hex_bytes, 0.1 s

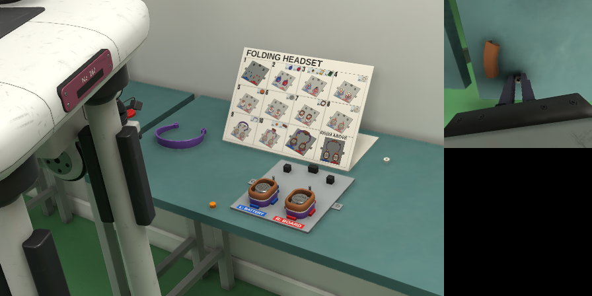R -334 796 1356, 0 100 0, 94 0 -35, 14. Base. Camera 1546, -5 49 87, 99 10 0

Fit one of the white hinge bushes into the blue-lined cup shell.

80280179D800800800E8A800800800
